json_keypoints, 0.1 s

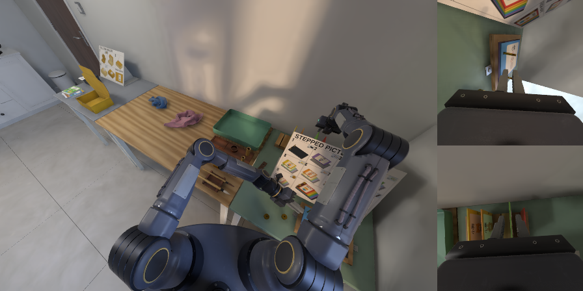R 676 -535 945, 45 -25 -86, -48 -88 0, 24. L 277 -347 820, -47 -81 -37, -18 -32 93, 9. Base. Head 4 50. Camera 51 3 1518, 64 5 -77, 7 -100 0
{"right": {"points": [622.4, -505.3, 1047.7, 686.9, -516.1, 944.7, 665.5, -554.8, 944.8]}, "left": {"points": [332.5, -250.7, 864.0, 274.1, -352.1, 833.6, 279.2, -342.8, 806.6]}, "base": [0.0, 0.0, 0.000], "head": [0.071, 0.872]}

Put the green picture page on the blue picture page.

{"right": {"points": [621.5, -505.5, 1026.1, 686.6, -516.4, 923.5, 665.1, -555.0, 923.5]}, "left": {"points": [335.1, -246.0, 879.2, 276.5, -347.2, 848.4, 281.7, -337.5, 821.0]}, "base": [0.1, 0.2, 0.000]}
